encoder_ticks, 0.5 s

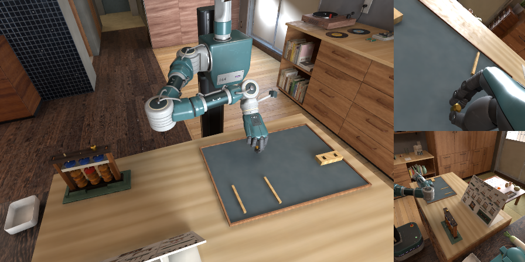R joints 81 36 -86 130 46 -97 94, 454 -22 842, 1 1 -100, 100 -7 1, 7, tips 14 35 125, 24 55 126, 6 58 125, -10 40 58, -21 40 53. Torso joints 565. Base. Camera 977 -401 1444, -74 20 -64, 31 95 -6
2967,2459,1066,3524,2567,945,3117,7,14,35,125,24,55,126,6,58,125,-10,40,58,-21,40,53,565,0,0,2048

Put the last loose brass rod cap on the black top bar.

2987,2530,1100,3561,2610,952,3079,0,16,43,122,23,48,124,6,56,124,-11,42,57,-21,42,51,565,0,0,2048
